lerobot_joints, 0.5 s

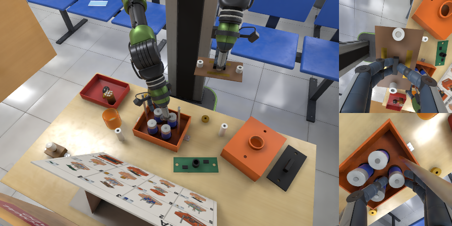R joints -28 7 71 16 -46 150, 481 11 65, -4 -8 -100, -65 -76 8, 34, tips 0 -25 145, 12 26 147, -12 26 147. L joints -10 -26 128 -8 -66 -167, 354 189 225, -4 0 -100, 100 4 -4, 5, tips 0 11 143, 12 -12 145, -12 -11 145. Torso joints 805. Base. Camera 888 181 693, -54 -17 -82, -28 96 -2
{"right_j1.pos": -28.3, "right_j2.pos": 7.0, "right_j3.pos": 71.4, "right_j4.pos": 15.8, "right_j5.pos": -45.8, "right_j6.pos": 150.4, "right_grip.pos": 27, "right_thumb_x.pos": 0.0, "right_thumb_y.pos": -25.2, "right_thumb_z.pos": 144.7, "right_index_x.pos": 11.5, "right_index_y.pos": 26.2, "right_index_z.pos": 146.7, "right_middle_x.pos": -11.5, "right_middle_y.pos": 26.1, "right_middle_z.pos": 146.9, "left_j1.pos": -9.6, "left_j2.pos": -25.7, "left_j3.pos": 128.5, "left_j4.pos": -8.0, "left_j5.pos": -65.7, "left_j6.pos": -167.4, "left_grip.pos": 4, "left_thumb_x.pos": 0.0, "left_thumb_y.pos": 11.0, "left_thumb_z.pos": 143.1, "left_index_x.pos": 11.5, "left_index_y.pos": -11.6, "left_index_z.pos": 144.7, "left_middle_x.pos": -11.5, "left_middle_y.pos": -11.4, "left_middle_z.pos": 144.8, "t1.pos": 805.1, "forward.pos": 0.0, "left.pos": 0.0, "turn_left.pos": 0.0}

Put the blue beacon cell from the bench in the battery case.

{"right_j1.pos": -28.1, "right_j2.pos": 5.3, "right_j3.pos": 80.5, "right_j4.pos": 14.3, "right_j5.pos": -52.9, "right_j6.pos": 152.7, "right_grip.pos": 30, "right_thumb_x.pos": 0.0, "right_thumb_y.pos": -28.1, "right_thumb_z.pos": 145.2, "right_index_x.pos": 11.5, "right_index_y.pos": 26.1, "right_index_z.pos": 146.7, "right_middle_x.pos": -11.5, "right_middle_y.pos": 26.7, "right_middle_z.pos": 146.9, "left_j1.pos": -11.1, "left_j2.pos": -24.4, "left_j3.pos": 127.8, "left_j4.pos": -8.9, "left_j5.pos": -66.4, "left_j6.pos": -166.0, "left_grip.pos": 0, "left_thumb_x.pos": 0.0, "left_thumb_y.pos": -12.5, "left_thumb_z.pos": 130.7, "left_index_x.pos": 11.5, "left_index_y.pos": 12.8, "left_index_z.pos": 131.1, "left_middle_x.pos": -11.5, "left_middle_y.pos": 13.0, "left_middle_z.pos": 131.2, "t1.pos": 805.1, "forward.pos": 0.0, "left.pos": 0.0, "turn_left.pos": 0.0}
